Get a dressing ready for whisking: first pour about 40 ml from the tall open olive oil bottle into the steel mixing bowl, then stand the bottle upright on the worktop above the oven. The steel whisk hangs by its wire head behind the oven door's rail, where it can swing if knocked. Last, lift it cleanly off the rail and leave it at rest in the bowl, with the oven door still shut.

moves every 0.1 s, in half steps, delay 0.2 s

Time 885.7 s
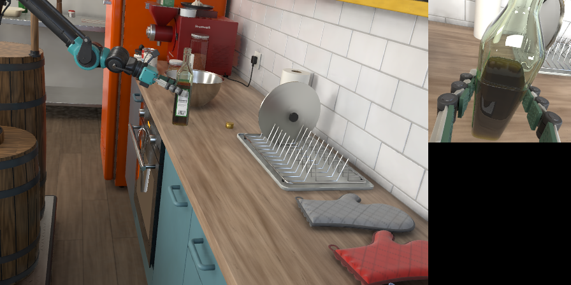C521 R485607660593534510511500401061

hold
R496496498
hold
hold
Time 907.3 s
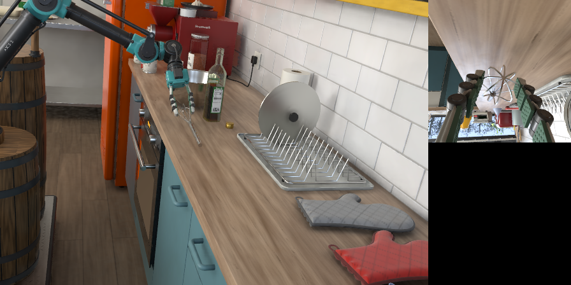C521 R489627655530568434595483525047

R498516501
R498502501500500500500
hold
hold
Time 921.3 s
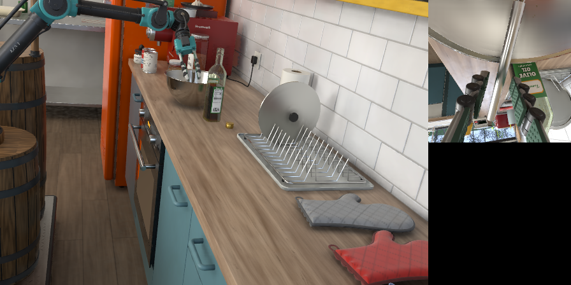C521 R492600700533574442594472518033

hold
R495494504
R491484512
R483470521
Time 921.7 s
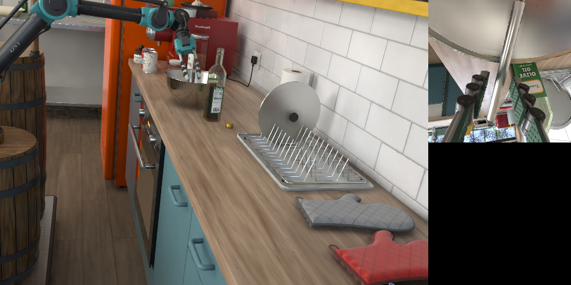C521 R492600700533574442594472518033

R464450526
R443438524
R426438512
R421446496
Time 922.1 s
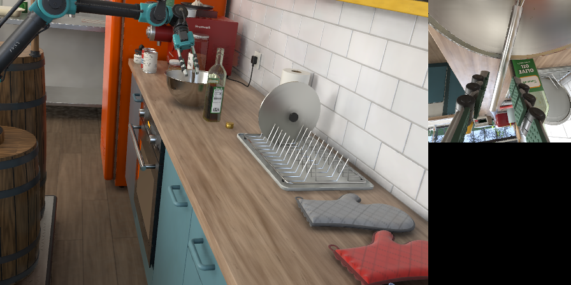C521 R487593704533574442594472518033

R433460492
R452472494
R475484497
hold
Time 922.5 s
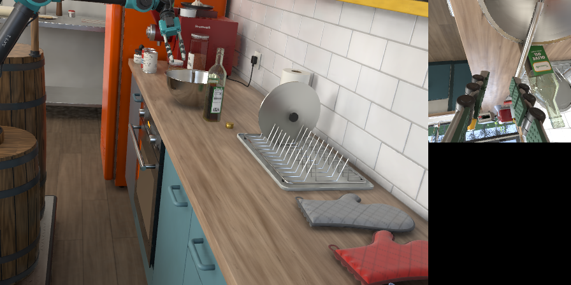C521 R471582704534574442594472519033

hold
hold
hold
hold
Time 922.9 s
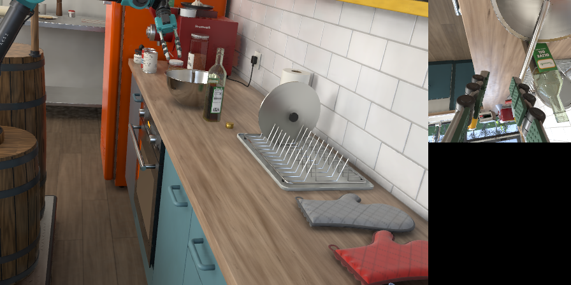C521 R470582704533574442594472518033

hold
hold
hold
hold
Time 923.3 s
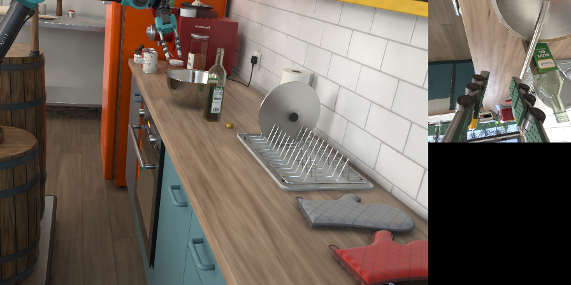C521 R470582704533574442594472518033

hold
hold
hold
hold
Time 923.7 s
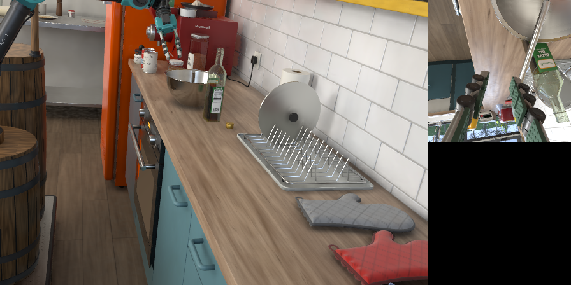C521 R470582704533574442594472518033

hold
hold
hold
hold
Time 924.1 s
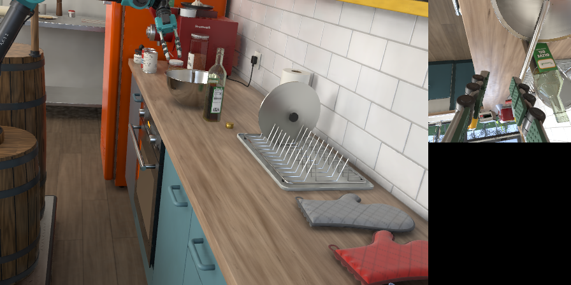C521 R470582704533574442594472518033

done
